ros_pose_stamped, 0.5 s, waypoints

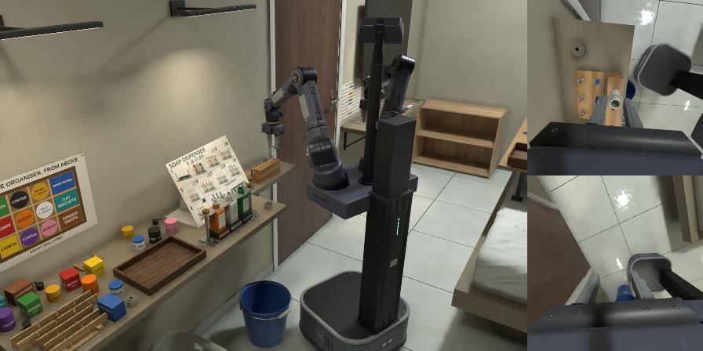R 402 -441 196, 0 0 -100, -100 -4 0, 55. L 495 158 158, -1 0 -100, -94 -35 1, 29. Base. Camera -1305 1409 982, 76 -50 -41, -56 -83 -2
right_pose: {position: {x: 0.4016, y: -0.4406, z: 0.1960}, orientation: {x: -0.722, y: 0.692, z: 0.001, w: 0.002}}
right_gripper: {position: 0.0551}
left_pose: {position: {x: 0.4953, y: 0.1577, z: 0.1580}, orientation: {x: 0.820, y: -0.572, z: -0.002, w: 0.004}}
left_gripper: {position: 0.0291}
base: {forward: 0.0000, left: 0.0000, turn_left: 0.000}

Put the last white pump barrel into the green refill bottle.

right_pose: {position: {x: 0.4015, y: -0.4407, z: 0.1960}, orientation: {x: -0.722, y: 0.692, z: 0.001, w: 0.002}}
left_pose: {position: {x: 0.4949, y: 0.1579, z: 0.1724}, orientation: {x: 0.820, y: -0.572, z: -0.002, w: 0.004}}
left_gripper: {position: 0.0001}
base: {forward: 0.0001, left: 0.0000, turn_left: 0.000}
